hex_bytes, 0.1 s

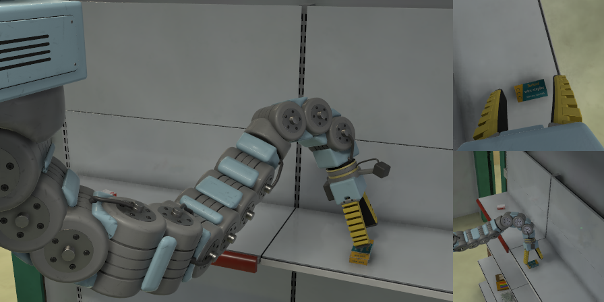R 290 511 1060, 37 92 -15, -37 0 -93, 83. Base. Camera 564, 0 30 95, 100 0 0

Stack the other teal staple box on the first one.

82D7F47468008008001A5800800800
